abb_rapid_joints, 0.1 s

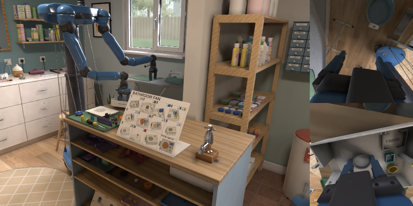R joints -22 14 79 0 -93 -77, 487 -48 47, 0 0 -100, 99 17 0, 52. L joints 53 26 73 0 -100 -53, 392 624 121, 0 0 -100, 0 -100 0, 94. Torso joints 833. Base. Camera 1594 -1594 639, -45 84 -30, 88 47 2
T_ROB_R: MoveAbsJ [-22.4,13.6,79.1,0.1,-92.8,-77.4], vmax, fine, tool0;
T_ROB_R: g_MoveTo 51.5;
T_ROB_L: MoveAbsJ [52.7,26.4,73.2,0.0,-99.6,-52.6], vmax, fine, tool0;
T_ROB_L: g_MoveTo 94.0;
Set_torso [832.6];
Set_base [0.0,0.0,0.0];

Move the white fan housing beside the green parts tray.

T_ROB_R: MoveAbsJ [-22.6,14.1,75.8,0.0,-89.9,-77.1], vmax, fine, tool0;
T_ROB_R: g_MoveTo 41.7;
Set_base [0.1,0.1,0.0];
